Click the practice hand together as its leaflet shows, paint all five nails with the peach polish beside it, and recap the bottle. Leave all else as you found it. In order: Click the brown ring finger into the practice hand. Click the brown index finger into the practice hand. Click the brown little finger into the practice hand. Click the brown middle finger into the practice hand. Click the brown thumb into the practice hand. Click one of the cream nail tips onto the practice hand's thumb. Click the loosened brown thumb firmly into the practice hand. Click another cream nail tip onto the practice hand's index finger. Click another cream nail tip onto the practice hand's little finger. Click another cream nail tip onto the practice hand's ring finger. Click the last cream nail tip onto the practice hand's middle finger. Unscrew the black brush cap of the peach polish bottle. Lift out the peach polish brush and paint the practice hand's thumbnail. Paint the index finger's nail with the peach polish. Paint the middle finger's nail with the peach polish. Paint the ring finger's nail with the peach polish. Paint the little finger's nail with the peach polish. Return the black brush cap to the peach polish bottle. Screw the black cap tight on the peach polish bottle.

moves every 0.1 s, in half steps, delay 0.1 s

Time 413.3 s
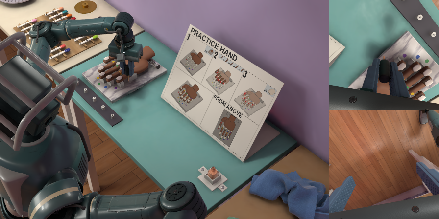C546 R471778326500600501459499591110e503724394 L458787578500600500408500540018e386753589

L465506546500560502500
L475514532500542500500
L487516518500524500500
L497512507
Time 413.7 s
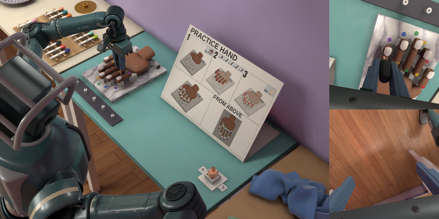C546 R471778326500600501459499591110e503724394 L450788588500600500434500575018e378754589

L500506500
hold
hold
L500500500
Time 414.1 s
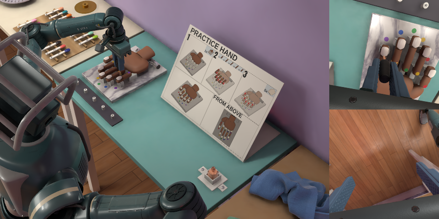C546 R471778326500600501459499591110e503724394 L450790588500600500437500578018e377754589

hold
hold
hold
hold
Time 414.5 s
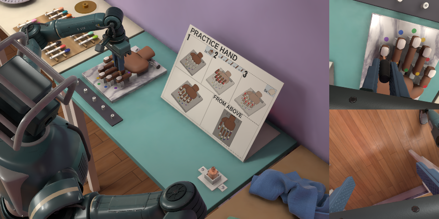C546 R471778326500600501459499591110e503724394 L450790588500600500437500577018e377754589

hold
hold
hold
hold
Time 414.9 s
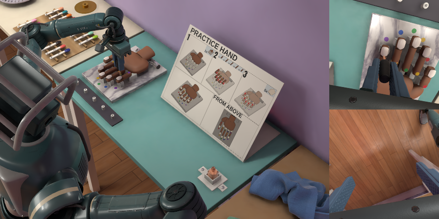C546 R471778326500600501459499591110e503724394 L450790588500600500437500577018e377754589

hold
L500506498
L500512498
L500512498
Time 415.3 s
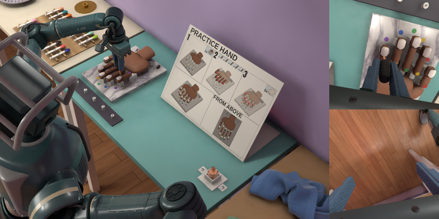C546 R471778326500600501459499591110e503724394 L450791588500600500437500577018e377754589

L500508500
hold
hold
hold
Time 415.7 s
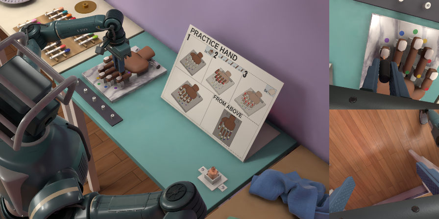C546 R471778326500600501459499591110e503724394 L450792588500600500437500577018e377755589

hold
hold
hold
L500502500
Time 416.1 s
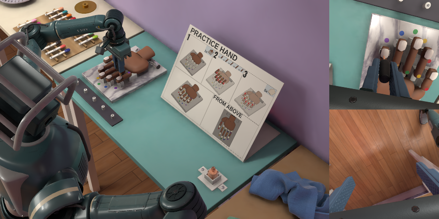C546 R471778326500600501459499591110e503724394 L450792588500600500437500577018e377755589

L500504500
hold
hold
hold
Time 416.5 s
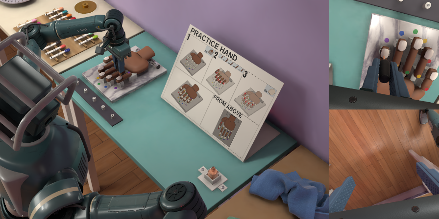C546 R471778326500600501459499591110e503724394 L450792588500600500437500577018e377755589

hold
hold
L505504503
L509504507
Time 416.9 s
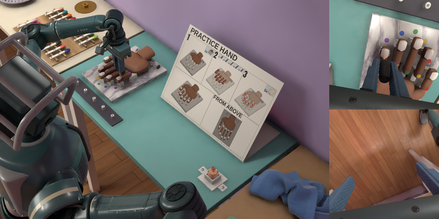C546 R471778326500600501459499591110e503724394 L450792588500600500437500577018e377755589

L505504503
L498502498
L491502493
L489502492
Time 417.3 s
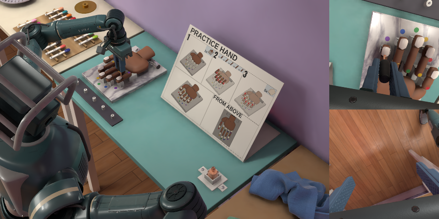C546 R471778326500600501459499591110e503724394 L451792589500600500437500577018e377755589

L489502492
L489502492
L489502492
L489504492
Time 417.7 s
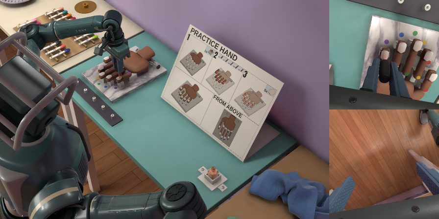C546 R471778326500600501459499591110e503724394 L449792587501600500437500577018e375755589

L489504492
L491504491
L493498495
L498494498
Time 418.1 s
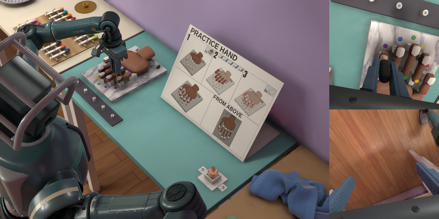C546 R471778326500600501459499591110e503724394 L447792586501600500437500577018e373755588

L506494499
L512498498
L510506500
L504508501
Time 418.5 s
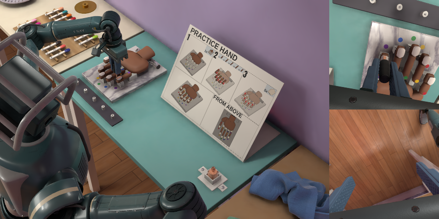C546 R471778326500600501459499591110e503724394 L447792585500600500437500577018e375755589

L505506503
L509502509
L514502512
L514502514e512494500
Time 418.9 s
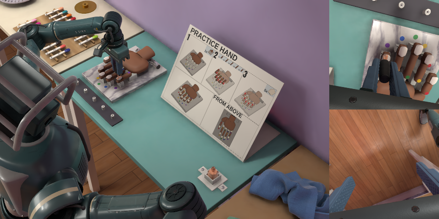C546 R471778326500600501459499591110e503724394 L449792586500600500437500577018e376755589

L514504512e510494500
L512504510e508496501
L507498507
L503492504
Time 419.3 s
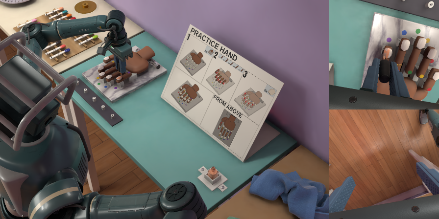C546 R471778326500600501459499591110e503724394 L452793588500600500437500577018e378754589

L498492498
L495498495
L495504497
L498508498
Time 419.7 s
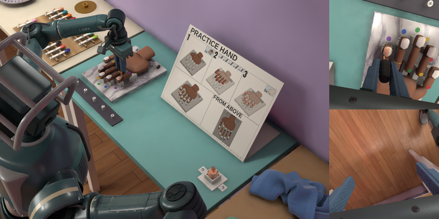C546 R471778326500600501459499591110e503724394 L451792588500600500437500577018e378754589

L495506495
L491502491
L486502490
L484502490
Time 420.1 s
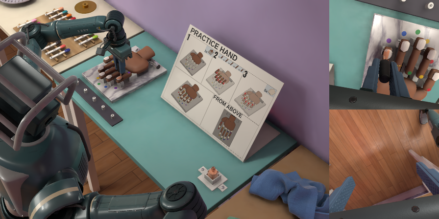C546 R471778326500600501459499591110e503724394 L450792587501600500437500578018e377754589

L484504488
L486504490
L491498493
L496492499
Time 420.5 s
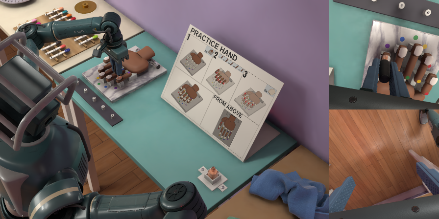C546 R471778326500600501459499591110e503724394 L448793585500600500437500577018e374754588

L497492509
L497498517
L498504514
L501508506
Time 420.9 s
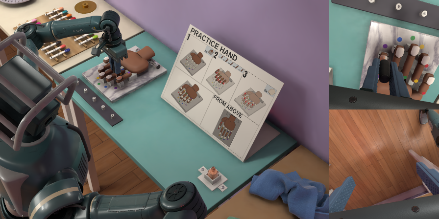C546 R471778326500600501459499591110e503724394 L447792586500600500437500577018e374754588

L505506505
L509502509
L514504510
L516504510
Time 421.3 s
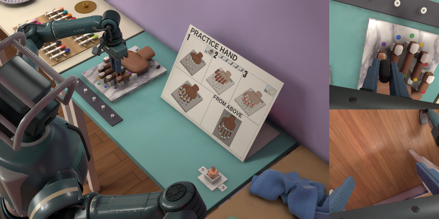C546 R471778326500600501459499591110e503724394 L447792588500600500437500577018e374754588

L516504512
L514504510
L509500507
L504494501
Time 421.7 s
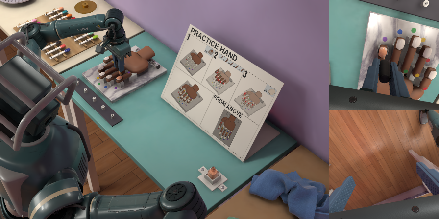C546 R471778326500600501459499591110e503724394 L450792590499600500437500577018e377754589

L498492498
L495498497
L496504499
L498508498
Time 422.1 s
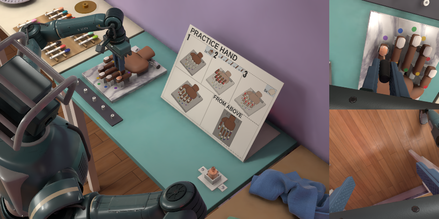C546 R471778326500600501459499591110e503724394 L450792590500600500437500577018e377754589

L495506495
L491502491
L486502488
L484504486
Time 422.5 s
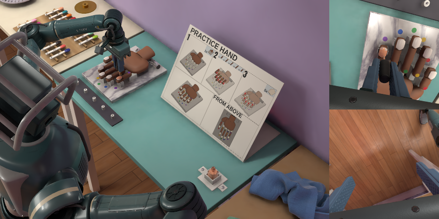C546 R471778326500600501459499591110e503724394 L449792589501600501437500577018e375754589

L486504486
L486504486
L491500491
L500492498
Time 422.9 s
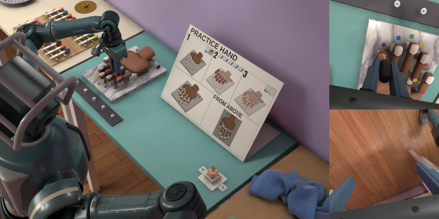C546 R471778326500600501459499591110e503724394 L446792587500600501437500577018e373754588

L518480509
L530474513
L524482510
hold
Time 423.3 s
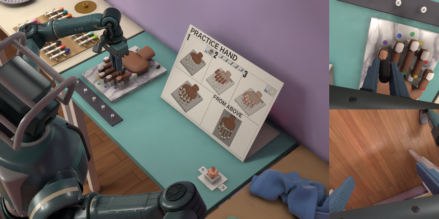C546 R471778326500600501459499591110e503724394 L449789588500600500437500577018e376754589

L502500502
hold
L500500500
hold
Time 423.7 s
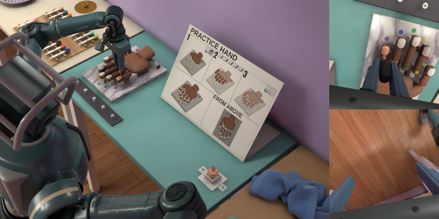C546 R471778326500600501459499591110e503724394 L450788588500600500437500577018e378754589

hold
hold
hold
hold
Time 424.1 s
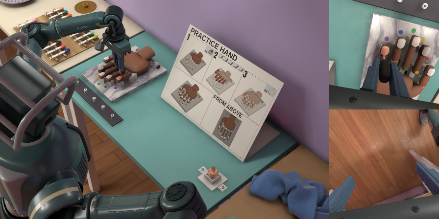C546 R471778326500600501459499591110e503724394 L450788588500600500437500577018e378754589

hold
hold
hold
hold
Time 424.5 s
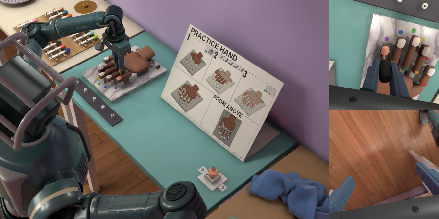C546 R471778326500600501459499591110e503724394 L450788588500600500437500577018e378754589

hold
hold
hold
hold
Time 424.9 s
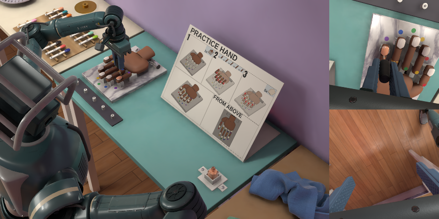C546 R471778326500600501459499591110e503724394 L450788588500600500437500577018e378754589

hold
hold
hold
hold
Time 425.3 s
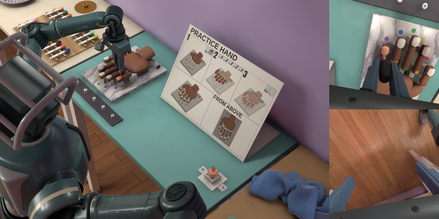C546 R471778326500600501459499591110e503724394 L450788588500600500437500577018e378754589

hold
L519496477
L538494449
L560496421e567490503
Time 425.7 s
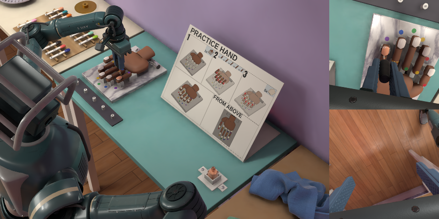C546 R471778326500600500459499591110e503724394 L452788585500600500437500577018e382753589

L572500403e583484499
L580502392e598488494
L582502390e605494487
L582500390
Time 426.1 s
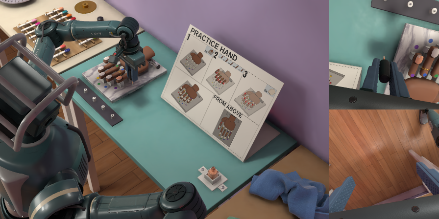C546 R471778326500600501460499591110e503725394 L465788568499600500437499577018e396752589

L582502390
L584502389
L582502390
L582502390
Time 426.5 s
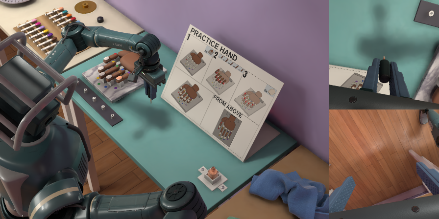C546 R471778326500600500459499591110e503724394 L482788544499600500437499577018e420750582

L582502390500500498500
L582502390e593486420
L582502390
L584500389
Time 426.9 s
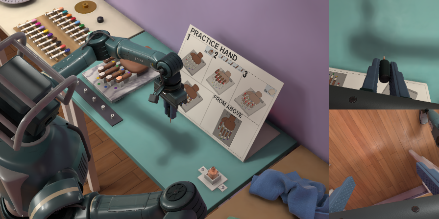C546 R471778326500600500459499591110e503724394 L499789521499600500437499577018e441748567

L584502391
L582502392
L580502394
L572502405
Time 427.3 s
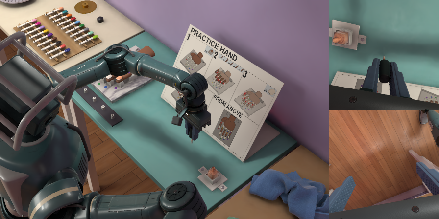C546 R471778326500600500459499591110e503724394 L515789498499600500436499577018e457746543

L562502421
L546506444
L529510465
L516508485
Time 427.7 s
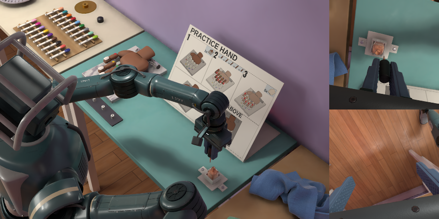C546 R471778326500600500459499591110e503724394 L528789480499600500437499577018e463746517

hold
hold
hold
hold
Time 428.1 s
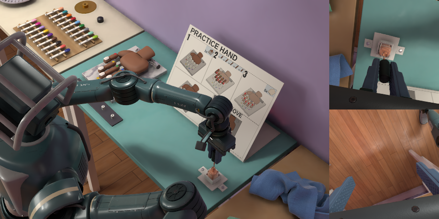C546 R471778326500600500459499591110e503724394 L530790478500600500437500577018e464746512

hold
hold
hold
hold
